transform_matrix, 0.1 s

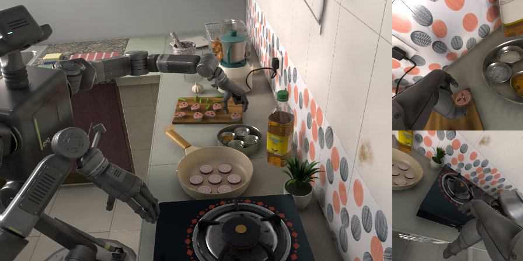R 434 -244 985, 0 0 -100, 100 0 0, 96, tips 15 -12 123, 21 106 124, 4 106 125, -13 107 122, -28 104 102. L 598 473 856, -1 0 -100, -97 -24 1, 34, tips 15 -13 125, 15 -81 125, 6 -43 74, -10 -40 66, -22 -39 60. Base. Camera 763 -859 1631, -21 81 -54, 98 20 -7
right matrix: 0.000 1.000 -0.002 0.434 1.000 0.000 0.000 -0.244 0.000 -0.002 -1.000 0.985; gripper: 0.096; thumb: 0.015 -0.012 0.123; index: 0.021 0.106 0.124; middle: 0.004 0.106 0.125; ring: -0.013 0.107 0.122; little: -0.028 0.104 0.102
left matrix: 0.240 -0.971 -0.007 0.598 -0.971 -0.240 0.002 0.473 -0.004 0.006 -1.000 0.856; gripper: 0.034; thumb: 0.015 -0.013 0.125; index: 0.015 -0.081 0.125; middle: 0.006 -0.043 0.074; ring: -0.010 -0.040 0.066; little: -0.022 -0.039 0.060
base: 0.000 0.000 0.000

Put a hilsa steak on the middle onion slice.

right matrix: -0.001 1.000 -0.003 0.434 1.000 0.001 0.000 -0.244 0.000 -0.003 -1.000 0.985
left matrix: 0.260 -0.966 -0.002 0.598 -0.966 -0.260 -0.002 0.476 0.001 0.003 -1.000 0.852; thumb: 0.015 -0.012 0.125; ring: -0.010 -0.040 0.065; little: -0.021 -0.039 0.059
